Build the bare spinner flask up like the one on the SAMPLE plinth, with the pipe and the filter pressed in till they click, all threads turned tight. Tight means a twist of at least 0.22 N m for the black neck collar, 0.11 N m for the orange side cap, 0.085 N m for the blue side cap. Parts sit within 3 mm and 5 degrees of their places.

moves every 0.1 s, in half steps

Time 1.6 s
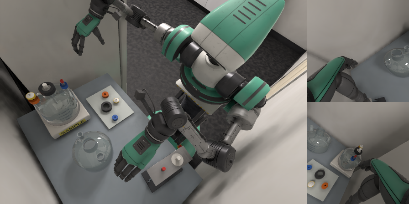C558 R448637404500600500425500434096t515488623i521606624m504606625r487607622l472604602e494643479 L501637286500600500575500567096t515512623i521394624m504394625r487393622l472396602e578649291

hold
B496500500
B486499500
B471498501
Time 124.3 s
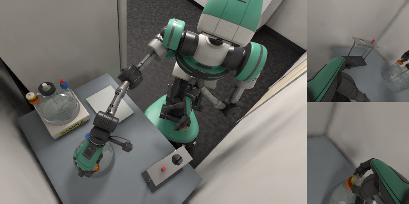C558 R464675285496600497445495417025t515526624i524565625m506566626r490543555l478542551e493661383 L545685344418548469460491591096t515512623i521394624m504394625r487393622l472396602e643709376

R490544503t503534487i497484494m499481492
R490544503
R490540503506500499500
R494520501
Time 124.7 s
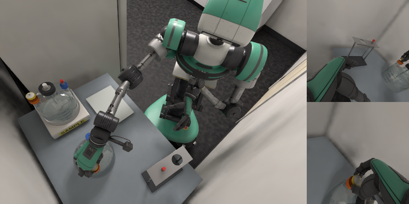C558 R464676285496600496445494417024t516526624i524565625m505566625r490543555l478542551e493662384 L546685344418548469460491591096t515512623i521394624m504394625r487393622l472396602e643709376

R499504498
R499500498
hold
hold
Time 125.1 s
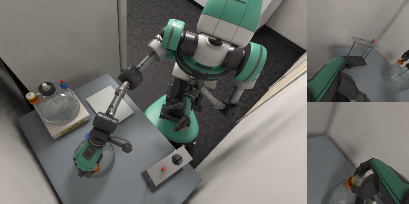C558 R464675285496600498445497417024t516526624i524564625m505566625r490543555l478542551e493661383 L545685344418548469460491591096t515512623i521394624m504394625r487393622l472396602e643710376

hold
Rt502527491i498488497m500486495
Rt501509498i499496499m500495499
Rt500499500i500501500m500501500
R498496501t500499500i500501500
R498460501t500499500i500502500m500502500
R500424500t500498500i500502500m500502500
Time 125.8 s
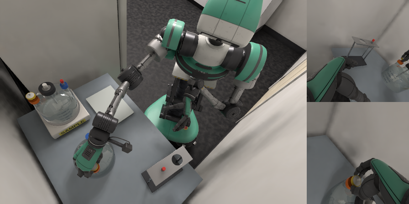C558 R464673285497600499445497417029t516523625i524567625m505567626r490543555l478542551e493659382 L545685344418548469460491591096t515512623i521394624m504394625r487393622l472396602e643710376

R501432502t500495500i500505500m500505500r500499501l500499501
R502472504t499493499i500508500m501507499r500499502
Rt499496499r500499505l501498505
R499500498t499498500r500499504l501499504
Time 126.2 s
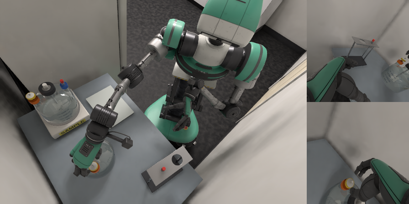C558 R464664285496600499445497417041t515518624i524574625m506574625r490542558l478540552e494654381 L545685344418548469460491591096t515512623i521394624m504394625r487393622l472396602e643709376

Rr500499507l500500505
Rr500500502l500500502
Rt500498501i499505502m500496498r500500501
Rt500489501i497515502m499481487
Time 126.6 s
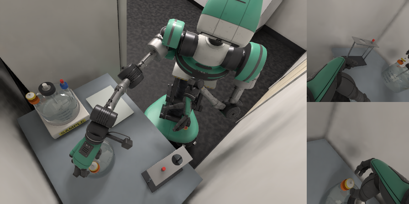C558 R464664285496600499445497417044t515517625i524576626m506574625r490541562l478540557e494654380 L545685344418548469460491591096t515512623i521394624m504394625r487393622l472396602e643709376

Rt500478500i495524500m499473471r500500502l501499501
Rt500474498i494524497m500474456l500500501
Rt500480497i494516496m501486467l500500502
Rr500500502l500500502
